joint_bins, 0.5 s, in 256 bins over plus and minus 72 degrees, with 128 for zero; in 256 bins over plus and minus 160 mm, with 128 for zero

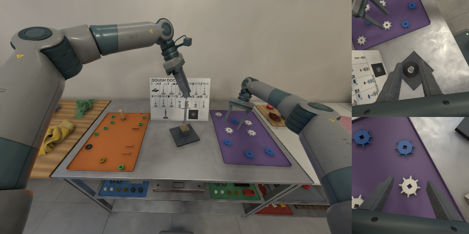R joints 84 32 -87 43 -75 102 -131, 702 -339 61, -34 25 -91, 59 81 0, 74. L joints 111 16 -99 72 -50 77 -51, 659 -39 309, -11 -41 -91, -97 26 0, 35. Torso joints 702. Base. Head 1 40. Camera 143 1 588, 77 2 -64, 2 -100 0

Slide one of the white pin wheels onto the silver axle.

125 127 128 126 127 125 126 148 127 129 127 130 127 126 128 60 128 128 128 128 128 128
